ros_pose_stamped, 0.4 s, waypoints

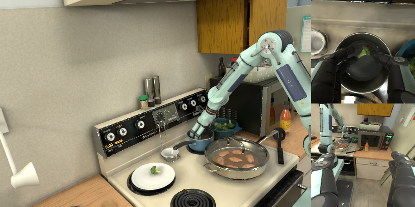R 459 -92 459, -7 94 -35, 100 7 -1, 152, tips 0 -92 177, 15 90 178, -15 90 178. L 44 816 69, -6 45 -89, 99 13 0, 39, tips 0 32 177, 15 -32 179, -15 -28 177. Camera -840 7 688, 57 76 -33, 77 -62 -10
right_pose: {position: {x: 0.4590, y: -0.0921, z: 0.4590}, orientation: {x: -0.561, y: -0.599, z: -0.385, w: 0.423}}
right_gripper: {position: 0.1523}
right_thumb: {thumb_x: 0.0000, thumb_y: -0.0918, thumb_z: 0.1767}
right_index: {index_x: 0.0152, index_y: 0.0901, index_z: 0.1782}
right_middle: {middle_x: -0.0152, middle_y: 0.0901, middle_z: 0.1782}
left_pose: {position: {x: 0.0439, y: 0.8162, z: 0.0694}, orientation: {x: -0.641, y: -0.731, z: -0.154, w: 0.177}}
left_gripper: {position: 0.0395}
left_thumb: {thumb_x: 0.0000, thumb_y: 0.0318, thumb_z: 0.1767}
left_index: {index_x: 0.0152, index_y: -0.0320, index_z: 0.1791}
left_middle: {middle_x: -0.0152, middle_y: -0.0283, middle_z: 0.1774}

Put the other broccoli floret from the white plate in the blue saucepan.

right_pose: {position: {x: 0.4590, y: -0.0923, z: 0.4591}, orientation: {x: -0.561, y: -0.599, z: -0.385, w: 0.423}}
left_pose: {position: {x: 0.0440, y: 0.8162, z: 0.0758}, orientation: {x: -0.641, y: -0.731, z: -0.154, w: 0.177}}
left_gripper: {position: 0.0406}
left_thumb: {thumb_x: 0.0000, thumb_y: 0.0315, thumb_z: 0.1766}
left_index: {index_x: 0.0152, index_y: -0.0316, index_z: 0.1781}
left_middle: {middle_x: -0.0152, middle_y: -0.0307, middle_z: 0.1781}
